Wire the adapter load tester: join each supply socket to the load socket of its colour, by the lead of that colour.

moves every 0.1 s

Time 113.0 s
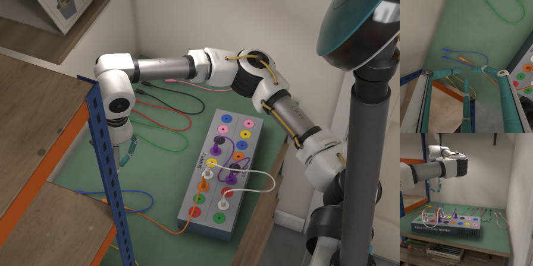C552 R434826475487599500593512466027t500480699i517510699m483510699e525774509

R444539495504476508500
R452551496505478507500
R459557496504481507500
R466557496504486505500
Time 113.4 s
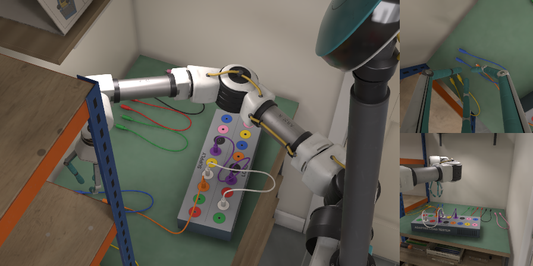C552 R417843474480598500598520491027t500480699i517510699m483510699e516781503

R471551497502491504500
R478540497501495502500
R484529498
R491516498
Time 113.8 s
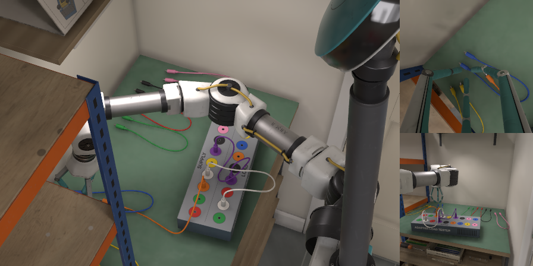C552 R409857473478598500598522497027t500480699i517510699m483510699e511789499

R497506498501500501500
hold
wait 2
R500499499
hold
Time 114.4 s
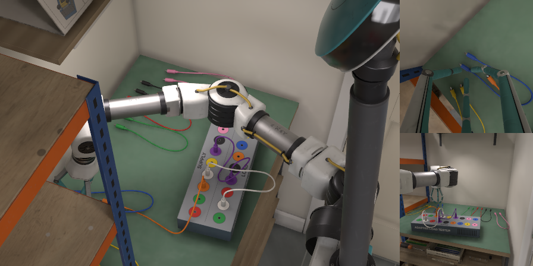C552 R408858473477597501597523498027t500480699i517510699m483510699e510790498

hold
hold
R499512499
R497524499500499500500
R496528499e496512495
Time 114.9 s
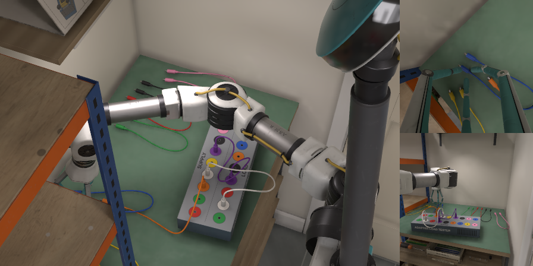C552 R407863473477597501597523498027t500480699i517510699m483510699e510791498

R497521499
R497510499500500501500
R497507500500500501500
R497505501500500502500
